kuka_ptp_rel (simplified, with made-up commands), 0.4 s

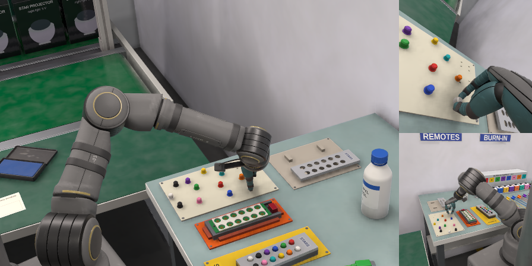R joints 133 -51 113 100 92 71 -106, 532 83 20, 1 2 -100, 58 81 2, 2, tips 13 27 104, 13 48 105, 6 36 60. Torso joints 495. Base. Camera -159 -921 965, 41 73 -55, 84 -53 -8

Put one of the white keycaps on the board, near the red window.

PTP_REL {A1 -1.13, A2 5.45, A3 -7.28, A4 7.27, A5 -3.50, A6 0.26, A7 0.87}
GRIP(0.0)
